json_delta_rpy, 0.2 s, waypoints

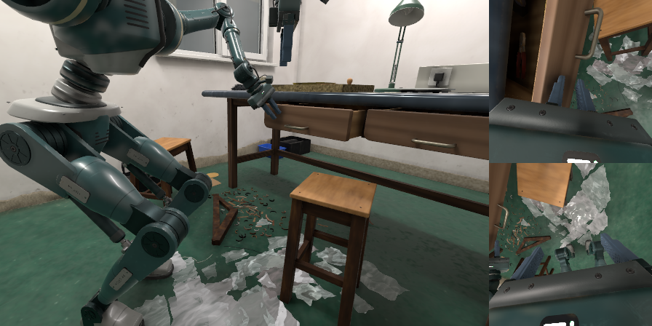R 480 5 843, 0 0 -100, 0 -100 0, 110. L 474 339 671, 64 16 -75, -57 -56 -60, 23. Camera 439 -648 768, -9 95 -31, 100 10 1

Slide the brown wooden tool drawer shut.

{"right": {"position": {"x": 0.8, "y": 0.6, "z": -0.6}, "rotation": {"roll": -0.1, "pitch": 0.1, "yaw": 0.0}}, "left": {"position": {"x": 22.5, "y": 22.7, "z": -2.0}, "rotation": {"roll": 0.2, "pitch": -0.2, "yaw": 0.4}, "grip": 0.22}}
